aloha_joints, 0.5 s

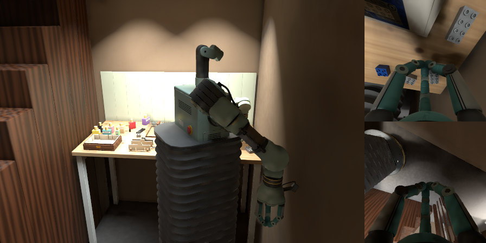R joints 52 147 -100 125 -92 55 -98, -22 -571 169, 0 0 -100, -60 -80 0, 0, tips 0 -6 146, 5 6 147, -8 5 147. L joints 67 48 -79 109 -141 107 40, 454 244 59, 0 0 -100, 97 26 0, 0, tips 0 6 146, 6 -5 147, -7 -5 146. Torso joints 409. Base. Camera -589 -1162 810, 38 86 -34, 91 -40 -1
[1.161, 0.840, -1.383, 1.897, -2.461, 1.870, 0.700, 0.00, 0.000, 0.006, 0.146, 0.006, -0.005, 0.147, -0.007, -0.005, 0.146, 0.908, 2.564, -1.739, 2.177, -1.605, 0.967, -1.708, 0.00, 0.000, -0.006, 0.146, 0.005, 0.006, 0.147, -0.008, 0.005, 0.147, 0.409, 0.000, 0.000, 0.000]

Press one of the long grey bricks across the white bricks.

[1.265, 0.827, -1.416, 1.763, -2.381, 1.867, 0.412, 0.37, 0.000, 0.035, 0.146, 0.030, -0.019, 0.147, -0.028, -0.019, 0.146, 0.908, 2.564, -1.738, 2.178, -1.606, 0.967, -1.707, 0.00, 0.000, -0.002, 0.145, 0.000, 0.003, 0.145, -0.003, 0.004, 0.145, 0.409, 0.000, 0.000, 0.000]
